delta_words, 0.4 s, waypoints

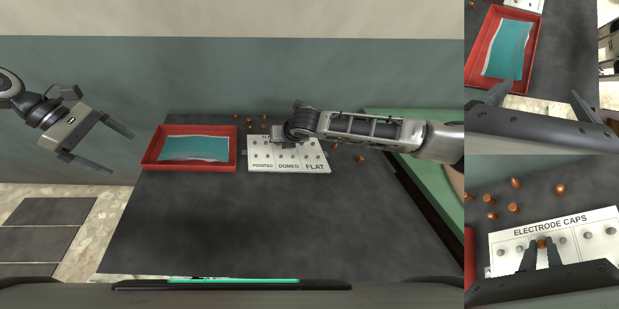R 178 427 398, 1 86 52, 100 0 -2, 19. L -296 313 254, 57 82 -3, -6 0 -100, 109. Base. Head 0 52. Camera 459, 0 79 61, 100 0 0

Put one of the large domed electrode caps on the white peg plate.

R open 15 L right 0 E500499
